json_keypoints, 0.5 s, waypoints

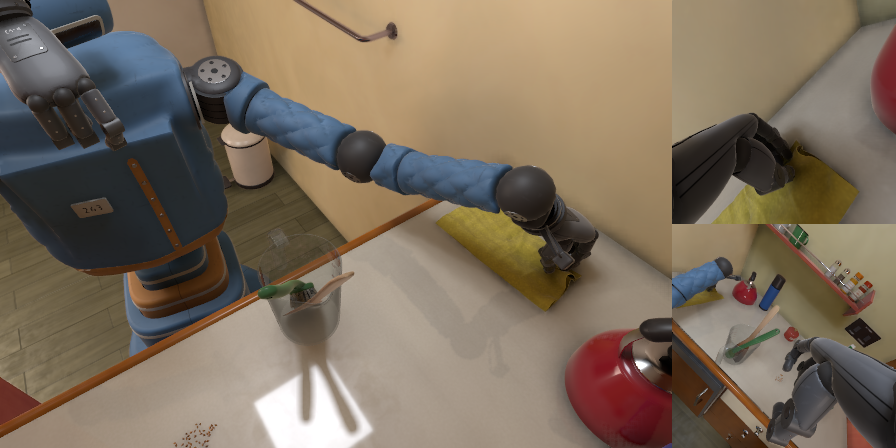R 409 80 315, 0 0 -100, 94 35 0, 28, tips 17 16 108, 27 77 109, 6 44 75, -13 40 66. L 630 673 17, 0 3 -100, -3 -100 -3, 8, tips 17 -37 123, 25 -62 124, 6 -60 124, -14 -58 121. Camera 897 199 602, -64 22 -74, 38 92 -5
{"right": {"points": [408.7, 80.2, 434.8, 386.4, 71.4, 314.8, 431.7, 88.3, 314.9], "thumb": [17.4, 15.6, 107.9], "index": [26.7, 76.9, 108.5], "middle": [5.6, 44.0, 74.6], "ring": [-13.1, 40.0, 66.3]}, "left": {"points": [630.6, 669.6, 136.9, 629.9, 659.4, 16.5, 630.9, 687.1, 17.4], "thumb": [17.1, -37.1, 122.6], "index": [24.9, -62.5, 124.2], "middle": [5.6, -60.2, 124.1], "ring": [-13.6, -58.2, 120.5]}}

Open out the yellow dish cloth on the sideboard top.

{"right": {"points": [408.9, 80.4, 434.7, 386.5, 71.6, 314.6, 431.8, 88.5, 314.7], "thumb": [17.4, 15.7, 107.9], "index": [26.6, 77.2, 108.6], "middle": [5.6, 43.7, 74.2], "ring": [-13.4, 40.7, 65.6]}, "left": {"points": [623.5, 668.7, 148.5, 622.8, 655.8, 28.1, 623.8, 688.7, 29.0], "thumb": [17.1, -31.4, 123.6], "index": [24.9, -64.0, 124.4], "middle": [5.6, -62.7, 124.2], "ring": [-14.0, -60.9, 120.5]}}
